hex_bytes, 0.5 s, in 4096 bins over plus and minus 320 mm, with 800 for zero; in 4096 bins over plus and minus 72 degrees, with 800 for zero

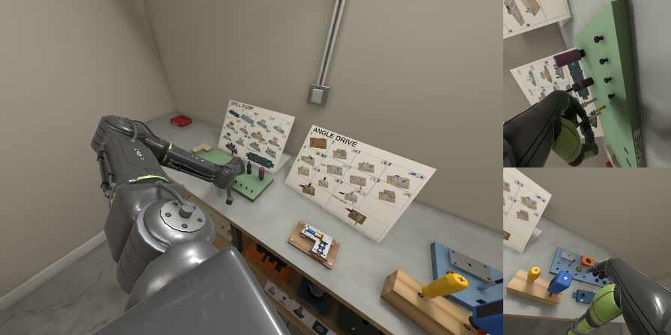R 467 282 5, 0 100 0, 82 0 57, 96, tips 15 -12 123, 21 106 124, 4 106 125, -13 107 122, -28 104 102. L -104 511 604, -51 46 73, -85 -16 -50, 7, tips 18 -28 107, 18 -56 109, 7 -44 68, -10 -41 61, -22 -40 55. Base. Head 55 40. Camera 596, 0 64 77, 100 0 0

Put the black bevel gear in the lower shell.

7FF8028018008008000008008008008008008008008008008008008008008008009407024F784D9AF979FFF7FE7F98017FE8078008018007EE8017F77EC7FC7F97EF800800800800800
